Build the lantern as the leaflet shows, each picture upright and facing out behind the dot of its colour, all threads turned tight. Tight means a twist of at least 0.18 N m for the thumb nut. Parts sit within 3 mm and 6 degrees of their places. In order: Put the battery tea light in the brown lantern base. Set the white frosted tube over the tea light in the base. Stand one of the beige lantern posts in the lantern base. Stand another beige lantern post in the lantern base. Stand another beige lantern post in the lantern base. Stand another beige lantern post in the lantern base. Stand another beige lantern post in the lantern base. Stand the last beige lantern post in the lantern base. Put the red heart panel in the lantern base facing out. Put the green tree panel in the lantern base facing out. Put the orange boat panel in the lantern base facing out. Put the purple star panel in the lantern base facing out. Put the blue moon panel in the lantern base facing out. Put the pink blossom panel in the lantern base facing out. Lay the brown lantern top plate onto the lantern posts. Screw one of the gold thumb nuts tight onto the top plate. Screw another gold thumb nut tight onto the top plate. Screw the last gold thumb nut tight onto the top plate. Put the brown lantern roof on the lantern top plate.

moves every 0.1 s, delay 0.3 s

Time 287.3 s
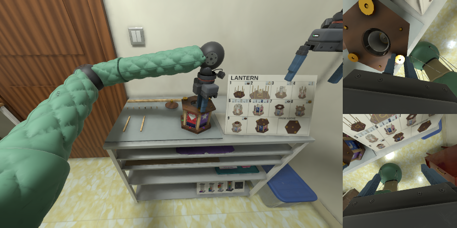C535 R608530338500600500599500483110e687516249 L534571359500600501530501405024e411539373

L499500499500447500500e499491499
L499500499500445500500
L498499499500445499500e499489498
L498498499500446499500
L498498499500446500500
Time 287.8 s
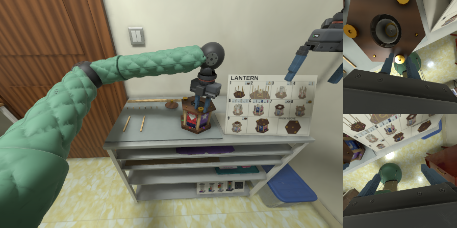C535 R608531338500600500599500483110e687516249 L534571359499600500587501452034e411535372

L499499499500446500500e501489498
L499498500500445500500
L499498499500446500500
L499499499500446500500e501488498
L499498499500445500500
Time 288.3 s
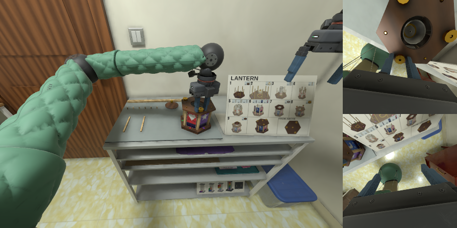C535 R608531338500600500599500483110e687516249 L534572359500600500581501559034e409527370

L499498499500445500500e501486497
L499499499500445500500
L499498499500445500500e501488497
L499498499500445499500
L499499499500445499500e502484495
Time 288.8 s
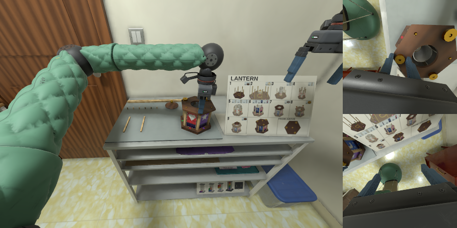C535 R608531338500600500599500483110e687517249 L534572359500600499491501600034e408519368

L499499500500446500500
L499498499500446500500
L499499499500445500500e504484495
L499498499500446500500
L499498499500447500500e505484495
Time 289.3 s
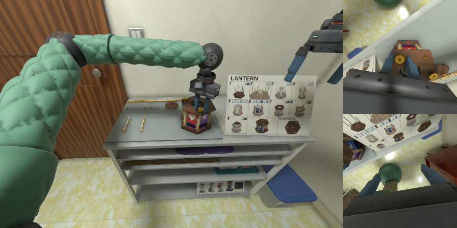C535 R608531338500600500599500483110e687517249 L534572359500600500414500551034e408510365

L499498499500445500500
L499498500500446499500e505482493
L499499500500446500500
L499498499500449500500
L499499499501469500500
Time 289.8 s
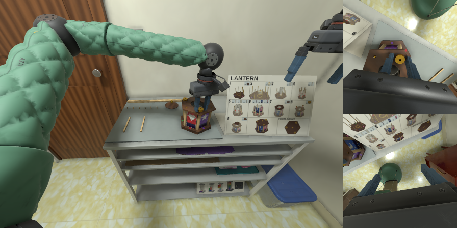C535 R608531338500600500599500483110e687517249 L534572359500600500418500443034e409498361

L499499499500490500500
hold
hold
hold
hold
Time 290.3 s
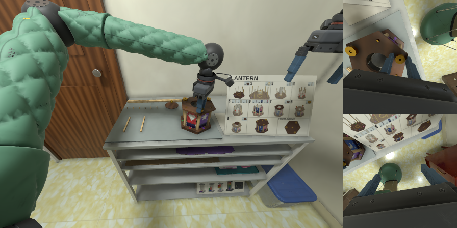C535 R608531338500600500599500483110e687516249 L534572359500600500444500417034e410493358

hold
L498498499501500500495
L498498498
L499498498500500499495
L499499499500504499495e503503502
L499499500500523500495e502510506
L499498499500543500500
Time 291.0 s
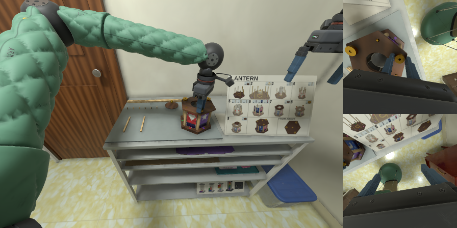C535 R608531338500600500599500483110e687517249 L534572359500600500444501417029e409493358

L499499499500553500495e500525512
L499500499500555500500
L499500499500555500495
L499500499500553500504e502523510
L499500499500553500500
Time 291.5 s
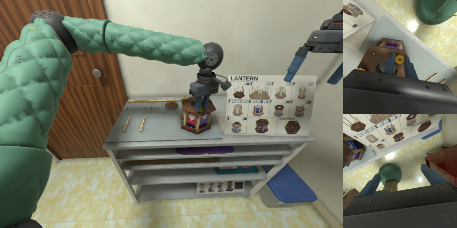C535 R608531338500600500599500483110e687516249 L534571358500600500401500489024e408501362

L499500499500555500500
L499500499500555500500e503523509
L499500499500555500500
L499500499500554500500e504522508
L499500499499554500500
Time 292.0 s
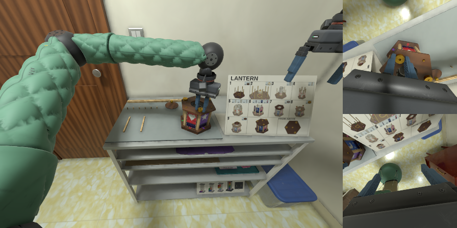C535 R608531338500600500599500483110e687517249 L534572358500600500439500579024e408512366

L499500499499556500500e504521507
L500500499500555500500
L500500499500555500500e505519506
L500501499500555500500
L499501499500555500500e504519505
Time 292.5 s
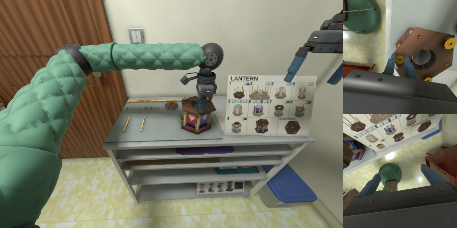C535 R608531338500600500599500483110e687517249 L534572359499600500536501593024e409522369

L499501499500555499500
L499501499499555500500e504519505
L499501499500555500500
L499501499500555500500e504517504
L499501499500554500500
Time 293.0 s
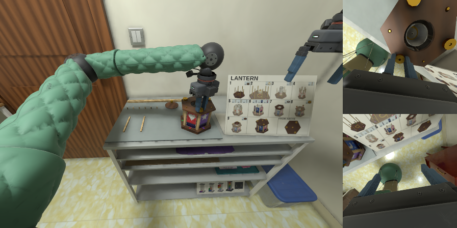C535 R608531338500600500599500483110e687517249 L534572359499600500597501526024e410530371

L499501499500554500500e504515503
L499501499500556500500
L499501499500555500500
L499501499500550500500e504516503
L499501499500532500500
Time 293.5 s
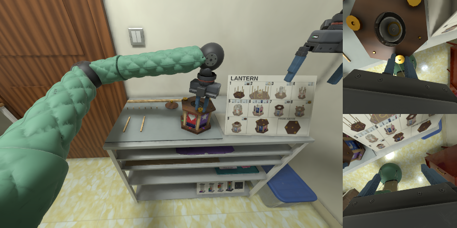C535 R608531338500600500599500483110e687517249 L534572359500600501571501430024e411537372

L499501499500511500500
hold
hold
L498501499500500500510
L498500499500496500500
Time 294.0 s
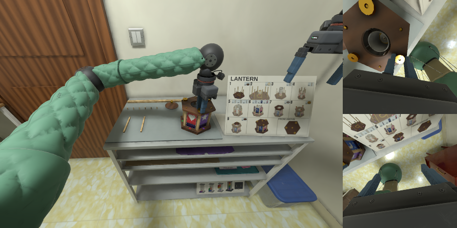C535 R608531338500600500599500483110e687517249 L534572359500600501530501405024e411541373

L498500499500477500500
L498500499500456500500e501492499
L499500499500446500500
L499500499500444500500e500491499
L499499499500444500500
L498498499500445500500e500488498
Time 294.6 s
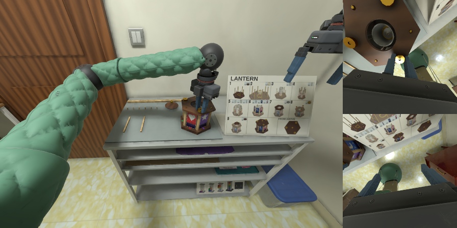C535 R608531338500600500599500483110e687517249 L534572359500600501574501433034e411537372

L498498499500446500500
L499498499500446500500e500488498
L499499499500446500500
L499498500500446499500e500488497
L499499500500445499500
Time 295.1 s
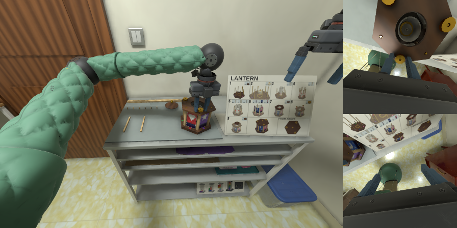C535 R608531338500600500599500483110e687517249 L534572358499600500595501531034e410530371

L499498499500446500500
L499499498500445500500e502486497
L499498499500446500500
L499498499500446500500
L499499499500445500500e502487497
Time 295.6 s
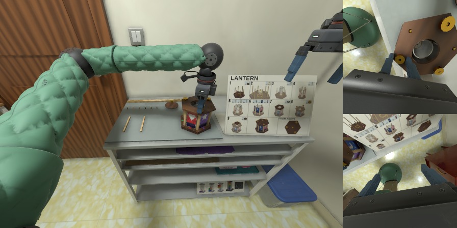C535 R608531338500600500599500483110e687516249 L534572358500600500512500599034e408521369

L499499499500445500500
L499498499500445500500e502485496
L500499499500445499500
L499498499500446499500e503485495
L499498500500446500500
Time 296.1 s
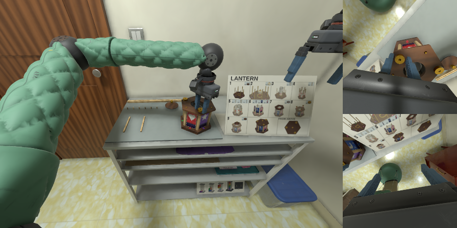C535 R608531338500600500599500483110e687517249 L534572358500600499427500568034e408512366

L499498500500446500500e504482494
L499499499500445500500
L499498499500446500500
L499498499500446500500e505482493
L499498499500449499500
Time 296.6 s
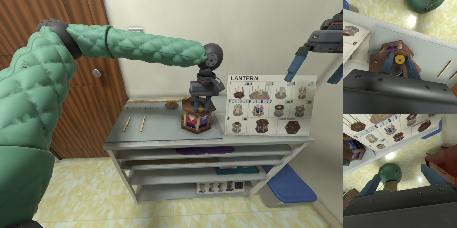C535 R608531338500600500599500483110e687517249 L534572359500600500404500472034e408502362

L499499499501469500500
L498499499500489500500
hold
hold
hold
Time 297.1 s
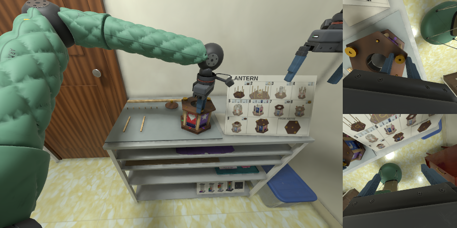C535 R608531338500600500599500483110e687516249 L534572359500600500444500417034e409494359

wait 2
L499498499500500500495
hold
L500498499501500500495
L500499499501504500495
L499499499500523500500e503511507
L498499500500543500500
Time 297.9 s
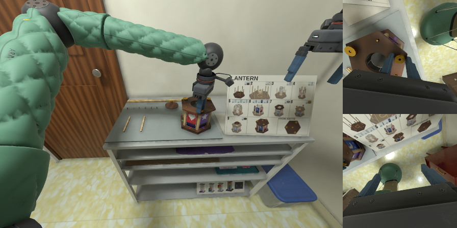C535 R608531338500600500599500483110e687516249 L534572359500600500444500417029e409494358

L499499500500553500495e500525512
L499499500500554500500
L499499499500554500495e501524510
L499500499500555500504
L499500499500555500500e502524510
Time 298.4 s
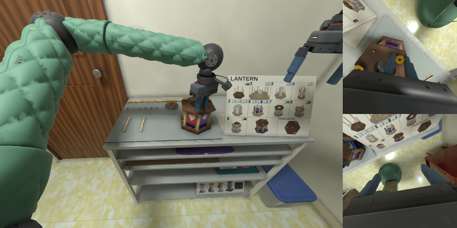C535 R608531338500600500599500483110e687517249 L534572359500600500405500468024e408503362

L500500499500555499500
L500500499500555499500e503522508
L500500499500554500500
L500500499500554500500e503522508
L500500499500555500500
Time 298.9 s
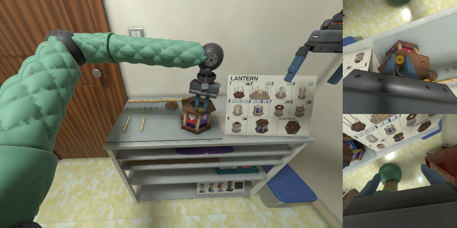C535 R608531338500600500599500483110e687517249 L534572358500600500425500566024e408513366

L500500499500554500500e503521507
L500500499499554500500e503519506
L500500499499555500500
L500500499500555499500e504518505
L500500499500555499500
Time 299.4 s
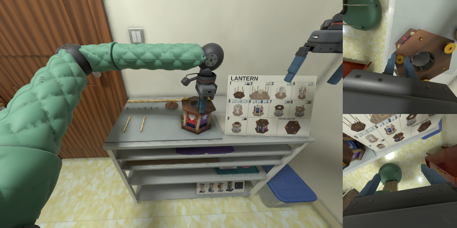C535 R609531338500600500599500483110e687517249 L534572359500600500517500598024e409522369

L499500499500554499500
L499500499500555500500e504520505
L499501499500554500500e504516504
L499501499500554500500
L499501499500555500500e504518504
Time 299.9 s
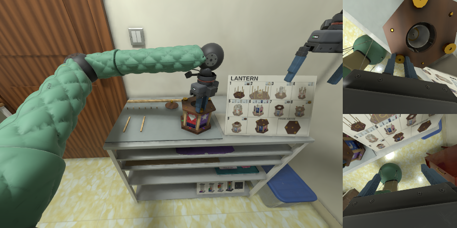C535 R608531338500600500599500483110e687517249 L534572359500600500594500535024e410531371

L499501499500555500500
L499501499500555500500e504516503
L499501499500554500500
L499501499500551500500e504513502
L499501499500532500500
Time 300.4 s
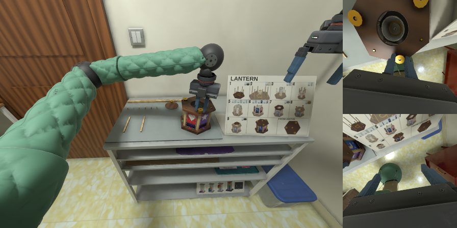C535 R608531338500600500599500483110e687517249 L534572359500600500571501429024e411538372

L499501499500512500500
hold
hold
L498500499500499500510
L498500499500495500500
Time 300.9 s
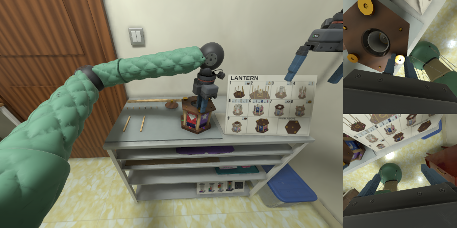C535 R608530338500600500599500483110e687516249 L534571359500600501528501404024e411540373

L499500499500476500500
L499498499500456500500
L499498499500447500500e500490499
L499498499500445500500
L499498499500447500500e500491499
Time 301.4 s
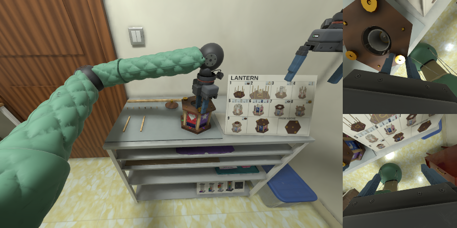C535 R608530338500600500599500483110e687516249 L534572359500600500551501414034e411539373

L499499499500447500500
L499499500500445500500e499488498
L499499499500445500500
L499498499500446500500
L499498499500445500500e500489498
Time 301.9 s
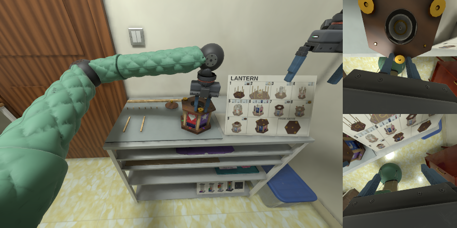C535 R608531338500600500599500483110e687516249 L534572359499600500599501511034e410531371

L499498499500446500500
L499498499501446500500e500486497
L499499499501445500500
L499499499500445500500e500487497
L499499499500446499500
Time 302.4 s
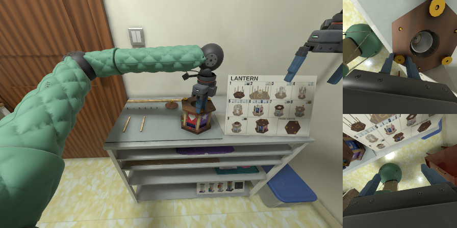C535 R608531338500600500599500483110e687517249 L534572358500600500542501591034e409524369

L499498499500446499500
L499499499500447500500e502487497
L499498500500445500500
L499498499500445500500e503483495
L499498499500446500500
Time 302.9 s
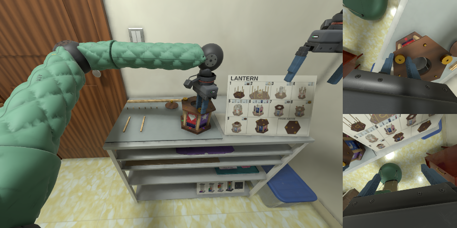C535 R608531338500600500599500483110e687517249 L534572358500600500443500582034e408515367

L499498499500446499500e503484495
L498499500500445499500
L498498499500445500500e504483494
L499499499500445500500
L500498499500446500500e506481493
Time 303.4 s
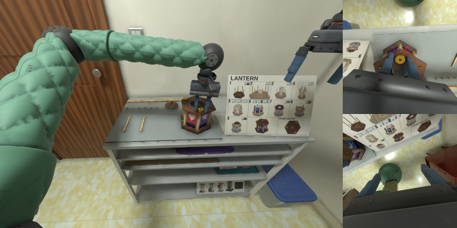C535 R608531338500600500599500483110e687517249 L534572359500600500400500492034e408505363

L499498499500449500500
L499498499500469500500
hold
hold
hold
